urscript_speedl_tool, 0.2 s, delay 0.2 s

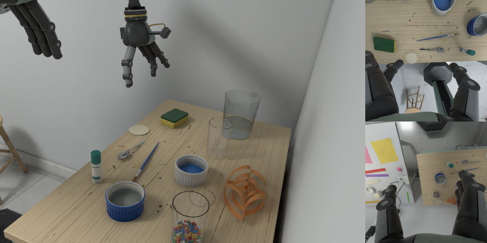R -269 156 491, 0 100 0, 38 0 93, 126, tips 0 -75 145, 23 74 147, 0 74 147, -23 74 147. L -91 282 810, 14 99 -10, -47 -2 -88, 100, tips 0 61 146, 23 -102 130, 0 -57 147, -23 -102 130. Camera 514, 4 46 89, 100 -8 0

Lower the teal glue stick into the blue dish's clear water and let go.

speedl(in_tool([0.000, 0.000, 0.000, 0.00, 0.00, 0.00]), a=5) # right
rq_move(0) # right
set_thumb([0.000, 0.000, 0.000]) # right
set_index([0.000, 0.000, 0.000]) # right
set_middle([0.000, 0.000, 0.000]) # right
set_ring([0.000, 0.000, 0.000]) # right
speedl(in_tool([-0.033, 0.184, 0.103, -0.14, 0.49, 0.29]), a=5) # left
rq_move(105) # left
set_thumb([0.000, -0.021, -0.004]) # left
set_index([0.000, 0.000, 0.000]) # left
set_middle([0.000, 0.033, 0.000]) # left
set_ring([0.000, 0.000, 0.000]) # left
